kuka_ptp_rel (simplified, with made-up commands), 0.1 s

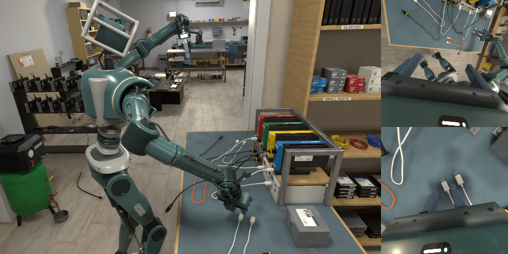R joints 89 114 -124 93 117 -36 -61, 253 -600 872, 45 13 -89, 33 -94 3, 32. L joints 115 19 -75 70 -55 99 -153, 453 10 1330, -9 -43 -90, -59 -71 40, 110. Torso joints 461. Base. Camera -287 -1109 1514, 51 77 -39, 83 -56 -3

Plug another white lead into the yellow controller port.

R: PTP_REL {A1 0.56, A2 -0.54, A3 -0.93, A4 -0.54, A5 0.59, A6 0.23, A7 -0.38}
L: PTP_REL {A1 0.01, A2 -0.05, A3 -0.01, A4 -0.06, A5 -0.01, A6 0.02, A7 -0.01}
